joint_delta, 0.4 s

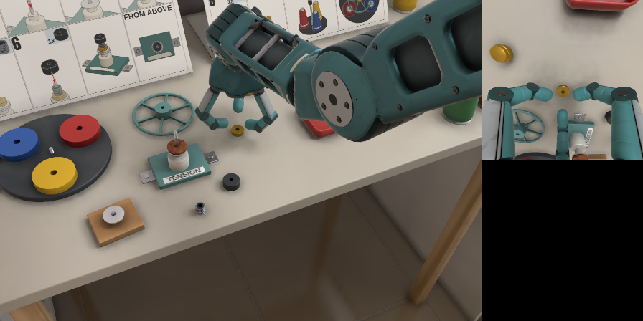R joints -9 32 45 -31 -46 -130, 597 36 25, 1 0 -100, -90 44 -1, 35, tips 0 -26 136, 23 13 136, -22 13 136. Torso joints 836. Camera -4 287 648, 61 -27 -74, -38 -92 1

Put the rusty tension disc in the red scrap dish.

R477455757576311372501t500499500i500500500m500500500
